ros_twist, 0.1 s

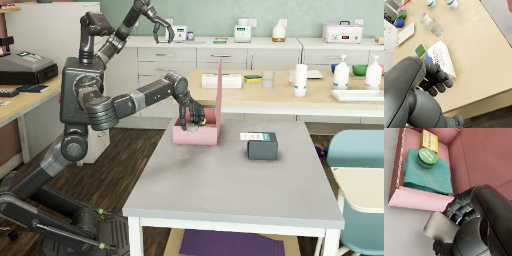R 440 -344 108, 0 0 -100, 72 69 0, 36, tips 16 20 124, 21 71 125, 4 71 125, -13 70 122, -27 67 109. L 446 308 363, 0 0 -100, -99 17 0, 45, tips 15 -17 124, 21 -77 125, 4 -77 125, -12 -77 122, -27 -79 109. Base. Camera 107 -1921 651, 20 92 -32, 98 -22 -1

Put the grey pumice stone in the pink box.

right_twist: {linear: {x: 0.016, y: 0.083, z: 0.043}, angular: {x: 0.06, y: -0.03, z: -0.74}}
right_gripper: {position: 0.021}
right_thumb: {thumb_x: 0.000, thumb_y: 0.000, thumb_z: 0.000}
right_index: {index_x: 0.000, index_y: 0.000, index_z: 0.000}
right_middle: {middle_x: 0.000, middle_y: 0.000, middle_z: 0.000}
right_ring: {ring_x: 0.000, ring_y: 0.000, ring_z: 0.000}
right_little: {little_x: 0.000, little_y: 0.000, little_z: 0.000}
left_twist: {linear: {x: 0.000, y: 0.000, z: 0.000}, angular: {x: 0.00, y: 0.00, z: 0.00}}
left_gripper: {position: 0.045}
left_thumb: {thumb_x: 0.000, thumb_y: 0.000, thumb_z: 0.000}
left_index: {index_x: 0.000, index_y: 0.000, index_z: 0.000}
left_middle: {middle_x: 0.000, middle_y: 0.000, middle_z: 0.000}
left_ring: {ring_x: 0.000, ring_y: 0.000, ring_z: 0.000}
left_little: {little_x: 0.000, little_y: 0.000, little_z: 0.000}
cmd_vel: {linear: {x: 0.000, y: 0.000}, angular: {z: 0.00}}
